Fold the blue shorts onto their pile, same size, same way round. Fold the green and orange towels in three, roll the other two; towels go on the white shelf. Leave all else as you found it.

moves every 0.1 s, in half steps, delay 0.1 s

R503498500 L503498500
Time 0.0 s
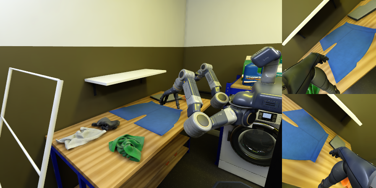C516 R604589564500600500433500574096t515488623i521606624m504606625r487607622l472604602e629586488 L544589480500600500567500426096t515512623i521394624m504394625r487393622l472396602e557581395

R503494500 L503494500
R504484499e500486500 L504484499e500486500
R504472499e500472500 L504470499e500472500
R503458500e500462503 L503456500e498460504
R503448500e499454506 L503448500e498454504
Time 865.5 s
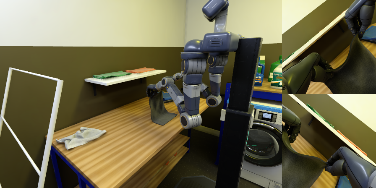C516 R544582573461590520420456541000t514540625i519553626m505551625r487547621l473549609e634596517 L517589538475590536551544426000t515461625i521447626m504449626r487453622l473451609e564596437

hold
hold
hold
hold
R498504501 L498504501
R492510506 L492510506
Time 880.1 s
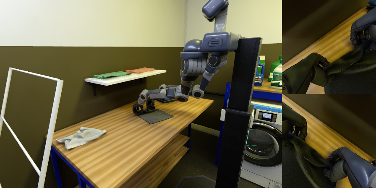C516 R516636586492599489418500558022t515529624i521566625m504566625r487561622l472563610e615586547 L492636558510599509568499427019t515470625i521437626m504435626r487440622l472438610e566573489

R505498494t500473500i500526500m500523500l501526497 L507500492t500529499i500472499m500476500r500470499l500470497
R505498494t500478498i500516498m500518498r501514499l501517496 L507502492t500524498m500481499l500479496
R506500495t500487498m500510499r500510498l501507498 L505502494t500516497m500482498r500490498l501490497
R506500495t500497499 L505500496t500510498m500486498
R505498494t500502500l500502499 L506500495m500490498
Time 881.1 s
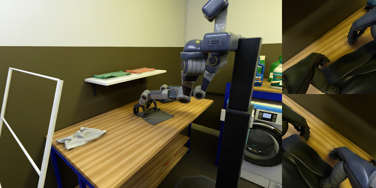C516 R519636584492599489418500558081t515499624i521594625m504595625r487596621l473594608e617588544 L494636556510599509568499427083t515502624i521406626m504404625r487405621l473405607e569575487

R505500494 L505500494t499499500
R505500494 L505500494t499499500
R505498494 L505500494
R505498494 L505500494
R505498494 L508500494
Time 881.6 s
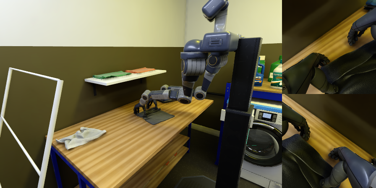C516 R520636582492599489418500558081t515499624i521594625m504595625r487596621l473594607e618589543 L495636555510599509568500427081t515500624i521406626m504405625r487405621l473405607e570576486

R505498494 L507500492m500501500
R506500495 L505500494
R505500496 L504500495
R502498496 Lt500501501
hold
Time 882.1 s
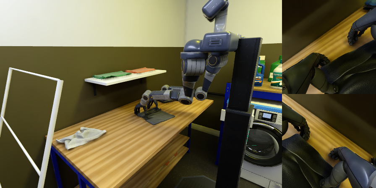C516 R521636582492599489418500558081t515499624i521594625m504595625r487596621l473594607e619589542 L497636554510599509568500427080t515500624i521406626m504405625r487405621l473405607e571577485

hold
Lr500502500l500501500
R497498500 L502498499501500502500t501489501i500506501m500504500r500505500l500503501
R495498504501500502500 L499498498t501477500i500512501m500507500
R492498506502500503500 L496498501504500502500t501472499i499514501m500508500
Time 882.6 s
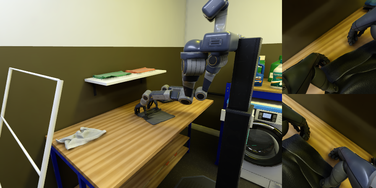C516 R520636582491599489418499558081t515499624i521594625m504595625r487596621l473594607e619589543 L497636554510599509568500427073t515496626i521409626m504407625r487408621l473410609e571577485

R487498510504500505500 L494498502505500504500t501482498i500509500m500506500r500503500l499500500
R482496513504502505500 L493498500506500505500t500489496i500512497m500512499r500509500l499505500e501500502
R481496514504502505500 L492498503506498505500t500494497i500512497m500516499r500517500l499513500
R481496514505500506500 L492496503505498506500t499500499i500507499m500511500r500517500l500514499
R482496513505500506500 L492496503505498506500t499503501m500505500r500512500l500511498
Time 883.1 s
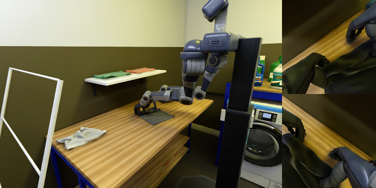C516 R516635585487599492419494558081t515499624i521595625m504595625r487596621l473594607e616588545 L495636555506599514569506427028t516471622i521430624m504426625r487423622l473423611e572577484

R482494513505502506500 L494496502506500505500t499504501m500502500r500507500l500506499
R481494514505502506500 L494496502505500504500m500502500r500505500
R481496514505502506500 L491496502505498504500t500502500l500502500
R481496511505500506500 L491496504506498505500l500502500
R481496511505500506500e489488516 L492496503506500505500t500502500
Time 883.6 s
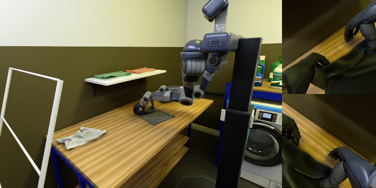C516 R510635590481598496420487559081t515499624i521595625m504595625r487596621l473594607e613586547 L492635557502598519569512429031t515475623i521430625m504430625r487434621l473432609e571578483

R481496511505502506500 L494496502505500506500
R482496513504502505500 L494496505504498505500t500501501
R483496510504500505500 L494496505505498504500
R484496509504500505500 L494496502505500504500
R488496507 L496496501502500503500m500501500r500501500
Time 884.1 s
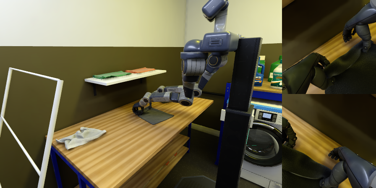C516 R505634594477597500421481558081t515499624i521595625m504595625r487596621l473594607e610584550 L490634558497597523569519430033t515477624i521430625m504430625r487434621l473433609e571579482

R492496503502502503500 L498496501l500501500
L500498500503500500500
hold
hold
hold
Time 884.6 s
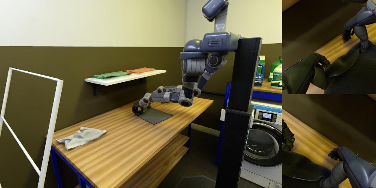C516 R503634595475597501422479559081t515499624i521595625m504595625r487596621l473594607e609583550 L489634559496597525569521430032t515477624i521430625m504431625r487435621l472434609e571579482

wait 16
R500496497499500498500t500506500i500495500m500496500r500495500l500498501 L500496497497500500500
R502492496m500495500 L500494497496500498500t500504500i500496501m500495501r500494501l500495501
R502488496498498497500m500495500r500496500 L499490498495500494500t500512500i500487501m500487501r500483501l500485501
R505486496t500508501i500495501m500498500r500493500l500495501 L497488500494502492500t500517500i500482500m500482500r500477500l499478499
R504482495496500495500t500501500i500499500r500499500l500499500 L497486500494502495500t500514500m500486500l501484499
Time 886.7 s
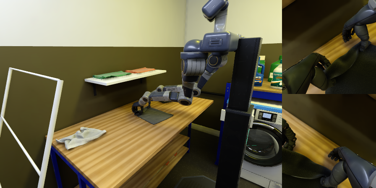C516 R504632595477597499421482559069t515506624i521589625m504590625r487589621l473590609e609583550 L489632559500598521569515429055t515488625i521418626m504418626r487419623l472418610e569577485

R505484494495500494500t500499500l500502500 L499484498495502496500
R505482494496498495500t500497500i500502500l500501500 L499484498495500496500l501498500
R507484492498498494500l500501500 L499486498495500496500r500499500l500498499
R507484492498498494500 L499484498498502497500
R508486491495500494500 L499484496498502497500
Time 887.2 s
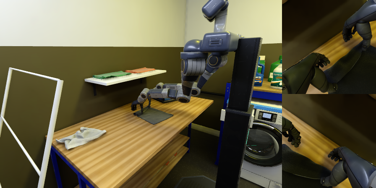C516 R505628593482598496420488558070t515504624i521589626m504590625r487590621l473591609e609582552 L489628559504599516569509428070t515496624i521411625m504411626r487411622l473412609e568574488

R510486490495500494500 L500484497496500495500
R510484490496498495500 L499486498496500495500
R510486490496498495500 L499486498496500498500l499496499
R508488491496500495500 L500486497496500498500
R507492492496500495500 L500488497
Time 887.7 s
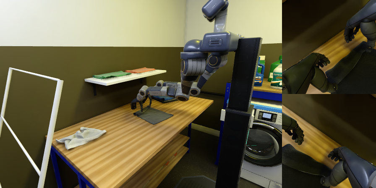C516 R508624591487599492419495558070t515504624i521589626m504590625r487590621l472592608e609582552 L488625559507599512569504427070t515496624i521411625m504411626r487411622l473410609e567572490

R505494494 L499492498499500498500
R504496495
hold
hold
R503498500 L508498494499502498500
R506498501 L515498494496502498500
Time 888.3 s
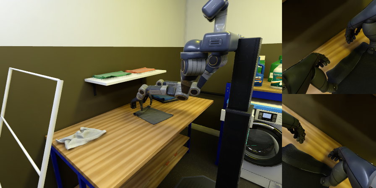C516 R509624590489599491419496558070t515504624i521589626m504590625r487590621l472592608e609582552 L488624559508599512569503427070t515496624i521411625m504411626r487411622l472408608e567571491

R507498502 L521500492493500498500
R508500504 L523502491492500496500e509494506
R506500505 L524506489491502494500e506492508
R506500505 L523506491489502496500
R506498505 L520508493488502494500
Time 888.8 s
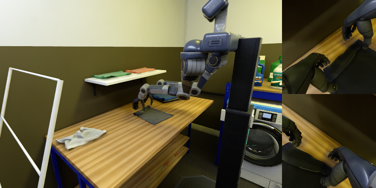C516 R510624592489599491419496558070t515504624i521589626m504590625r487590621l472592608e610582553 L494625556511599504568495426070t515496624i521411625m504411626r487411622l472408608e570571491

R508500504 L515510494490502493500
R505500504 L511512494492500496500
R504500505 L508514494493500498500
R504498505 L506520495
R504500505 L504524495
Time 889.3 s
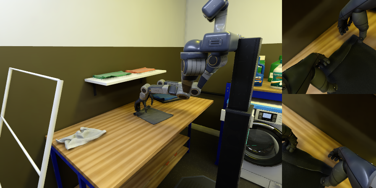C516 R512624594489599491419496558070t515504624i521589626m504590625r487590621l472592608e611582553 L498629555515599496567486427070t515496624i521411625m504411626r487411622l472408608e569570491

R502500503 L499518498
L492508503
L488504511
L482500516
L480498517
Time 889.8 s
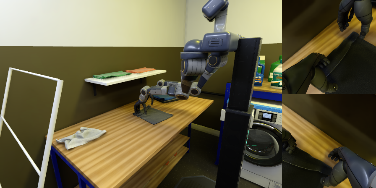C516 R512625595489599491419496558070t515504624i521589626m504590625r487590621l472592608e611582553 L496633557516599495567486427070t515496624i521411625m504411626r487411622l472408608e565569493

L483498517
L483498517
L481498519
L482498516
L482498516
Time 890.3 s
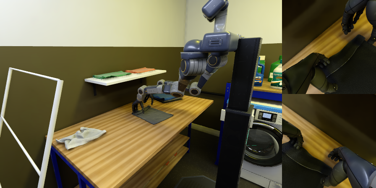C516 R512625595489599491419496558070t515504624i521589626m504590625r487590621l472592608e611582553 L490632562516599495566486427070t515496624i521411625m504411626r487411622l472408608e557566495

L484498515
L487496512
L490494507506500501500
L492490506511500504500
L495486504515498506500
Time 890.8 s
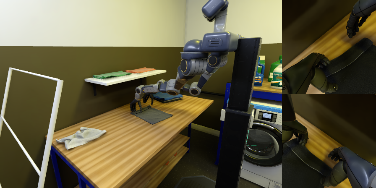C516 R512625595489599491419496558070t515504624i521589626m504590625r487590621l472592608e611582553 L486632566515599498567488426070t515496624i521411625m504411626r487411622l472408608e553564496

L496480501515498506500e518502501
L496480498511498504500
L499484498510498503500
L499492496
hold
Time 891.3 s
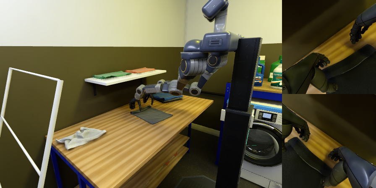C516 R512625595489599491419496558070t515504624i521589626m504590625r487590621l472592608e611582553 L485628568510599509568499427070t515496624i521411625m504411626r487411622l472408608e557565496

hold
hold
L502498499
R502496499
Re499506508 Le500508503
R500496497e497516510 L500496497e504516505
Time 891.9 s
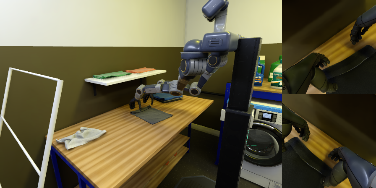C516 R512624595489599491419496558070t515504624i521589626m504590625r487590621l472592608e611582554 L485627568511599509568499427070t515496624i521411625m504411626r487411622l472408608e558566496

Re496522508 Le505522506
Re494524509 Le503522508
Re494528509 Le503526508
Re493528510 Le503526508
Re493528510 Le503526508
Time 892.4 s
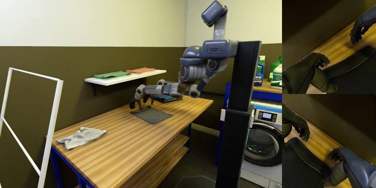C516 R512624595489599491419496558070t515504624i521589626m504590625r487590621l472592608e611590556 L485627568510599509568500427070t515496624i521411625m504411626r487411622l472408608e560573498

Re493528510 L500498497e502524509
Re493524510 Le500522507
Re493520510 L502498499e500520507
R502500499e493516508 Le499514506
Re494510505 L500500497
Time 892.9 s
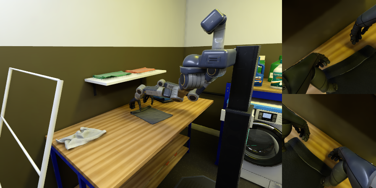C516 R512624595489599491419496558070t515504624i521589626m504590625r487590621l472592608e610597558 L485627568510599509568500427070t515496624i521411625m504411626r487411622l472408608e561579500

hold
hold
hold
Le492512493
Le484528482
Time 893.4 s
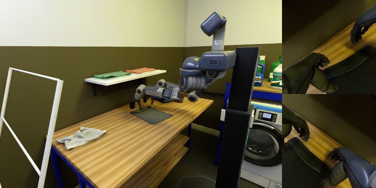C516 R512624595489599491419496558070t515504624i521589626m504590625r487590621l472592608e609598558 L485627568510599509568500427070t515496624i521411625m504411626r487411622l472408608e561580499

Le478534477
Le475532473
Le473530473
Le471528474
Le471524474
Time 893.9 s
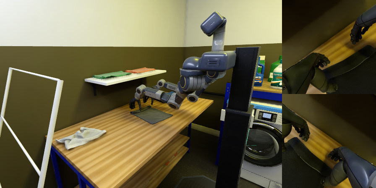C516 R512624595489599491419496558070t515504624i521589626m504590625r487590621l472592608e609598558 L485627568510599509568499427070t515496624i521411625m504411626r487411622l472408608e554589492

Le469520475
Le469518475
L500498497e468516477
Le468514477
Le467512475
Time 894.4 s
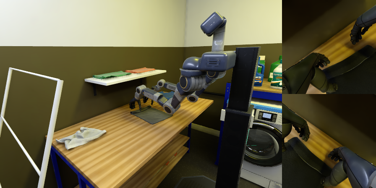C516 R512624595489599491419496558070t515504624i521589626m504590625r487590621l472592608e609598558 L485627567510599509568499427070t515496624i521411625m504411626r487411622l472408608e546595485

Le473506480
L502500499
L502500499
hold
hold
R499500496499500498500t500508500i500493500m500492500r500491500l500492501 L500498500502502499500t500492500i500506500m500508500r500508500l500508501
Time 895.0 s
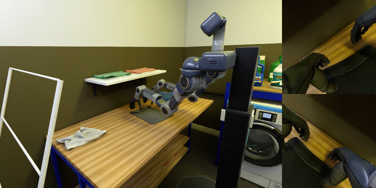C516 R512624595489599491419496558070t515504624i521589626m504590625r487590621l472592608e609598558 L485628568511599509568499427070t515496624i521411625m504411626r487411622l472408608e543596483

R495504494497502500500t500511500i500489500m500488500r500489500l500489501 L498498501502504499500t500489500m500510500r500510500l500510501
R490506493497504500500t500501500i500501500m501500500r500495500l500496500 L496500501502506499500t500496500i500506500m500505500r500505500l500505500
R487508492496506498500t500508499i500497499m500498499r500496500l500497498 L495502504500508497500t500496500i500505500m500504500r500503500l500502500
R488510494493506498500t500502500i500496500m500496500l500501499 L495504504501508494500i500502500m500502499l500501500
R490512493493506498500t500504500i500495500m500495500l500498500 L495504504501508494500t501488499i500506500m500504499
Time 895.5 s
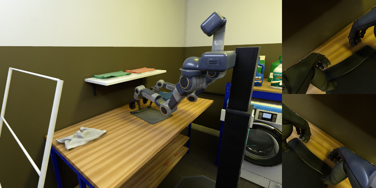C516 R510626593490599488421499561053t515514624i521582625m504582625r487580621l473582609e607597558 L484628569513599509564498423053t515487625i521420625m504420626r487419622l473418609e541594484

R491512494494508499500t500505500i500497500m500499500 L495506504502508496500t500498500i500502500m500501500
R494512495494508499500t501517497i500492499m500497499 L497508502502508496500t500502500
R496514495494506499500t500504500i500497500m500498500 L498508501501508494500
R498514497494504499500t500494500i500501500m500499500 L500508500501506494500i500499500
R499514498 L500512497
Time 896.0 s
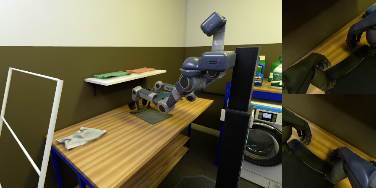C516 R507631592490598482425504566037t515524624i521575625m504577625r487578621l473581609e604596557 L483630570519598508558496419048t515485624i521422625m504422625r487420622l473419609e538591485

R502514499i500502500 L500514497
R503516498 L500514497
R502514499 L502514496
R500510497 L503514498
R500508497 L502510499
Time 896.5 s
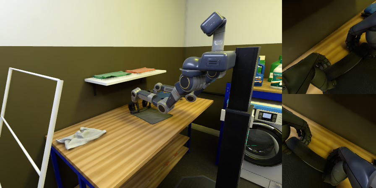C516 R507635592490598481425505566046t515516624i521577625m504577625r487578621l473581609e605597557 L483635570520598508558495418049t515485624i521421625m504422625r487420622l473419609e538592484

hold
Lm500499500
hold
hold
R505496494508502507500t500508500i500492500m500492500r500492500l500493500 L504498492508498507500t500492500i500508500m500508500r500509500l500507500
R510494490514506515500t500503500i500499500m500499500r500494500l500494500 L509496488517496513500t500488500i500512500m500511500r500512500l500511500
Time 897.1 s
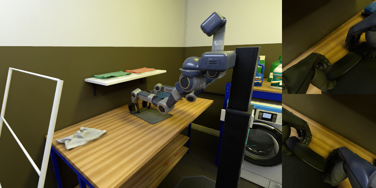C516 R507636592489598482425504566046t515516624i521577625m504577625r487578622l473580609e606599555 L483635570519598509558497419048t515485624i521422625m504422625r487421622l473419609e539594483

R512494489516506518500t501512498i500494499m500497499r500495500l500494500 L512494486521496515500t500499500i500502500m500501500r500506500l500506500
R509492488517504520500t502522495i499489498m500495499r500496500l500495500 L510492487521494515500t501488498i500505499m500502499r500505500l500505500
R507494490517504520500t502526493i499485497m500492498 L507494490521494515500t502478494i500511497m500506498r500504500l500505500
R508496491516506518500t501519494i500488497m500493498r500496500l500496500 L506496491521496515500t502471491i500515496m500509498
R507498492516506518500t501512496i500491498m500493499r500494500l500495500 L506496491519496516500i500511497m500507499r500504500l500504500
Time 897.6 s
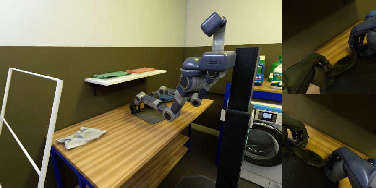C516 R509634590472596498430481569008t517542619i520562623m504568623r487569622l472571609e615607546 L485634568504596529560520423013t517462621i521437623m504433624r487433622l472431610e548604473

R507496492517506520500m500494500l500495500 L507496492519494516500t501488495i500508498m500506499r500505500l500504500
R507496492517506520500i500491498r500495500l500496500 L507496492521494515500t500492498i499507499
R507496492516506518500t500505499i500492498m500497500r500496500l500496500 L507496492521494515500t500496499i499506499m500503500r500503500l500503500
R505498494517504517500t499500501i500494499m500499500r500496500l500496500 L504498492520494513500t500500501i500504500r500503500l500503500
R504498495517504517500t498497502i499496499 L504498495520496513500t499502501i500502500m500502501r500503500l500503500
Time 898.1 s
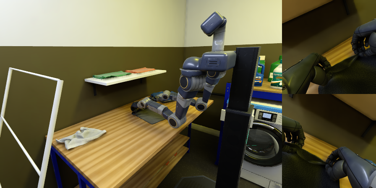C516 R510633590456588515439458567003t517544619i521562624m504561623r487561622l472563609e622612535 L486633567489588546560543432005t516458621i520439624m504437624r487439622l472437610e554610463

Rt499495503i499497500m500500501r500497500l500497500 L502500496512498509500t499503501i500501500l500503500
R500500497502502503500t499495502i500499500 Lt499503501r500502500
Rt500496502 Lt500504501l500502500
R502500499t500497501r500498500l500498500 Lt500504501i500499500m500499500
Rt500497501i500501501 L502498499t500503501i500499501
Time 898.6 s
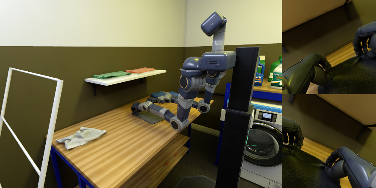C516 R510633589451584521443450566009t516537623i521560624m504561624r487558622l472560609e623613532 L486633567484584552558550436009t516464623i520440624m504439625r487442622l472441610e555611461

Lt500502501
Rm500500501 L503498500t500502501i500499501
Rt500499500 Lr500501500
Rm500499500
Rr500499500l500499500
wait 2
